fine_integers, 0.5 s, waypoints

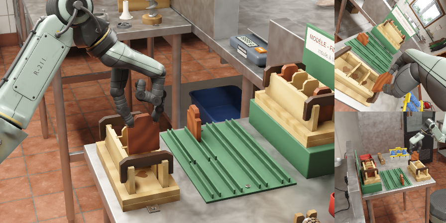R 538 171 180, 0 -18 -98, 100 -3 0, 20, tips 20 29 148, 20 83 150, 8 54 76, -13 52 67. Base. Camera 237 -780 694, 31 84 -45, 94 -35 0
53831,17123,17973,21541,20965,-1915,2008,1974,2910,14842,2000,8274,14954,800,5381,7608,-1350,5151,6703,0,0,0

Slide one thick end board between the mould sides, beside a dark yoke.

53784,17131,15527,21597,21024,-1863,472,2080,4365,14534,2203,6985,14686,803,5303,7659,-1347,5155,6696,5,0,0
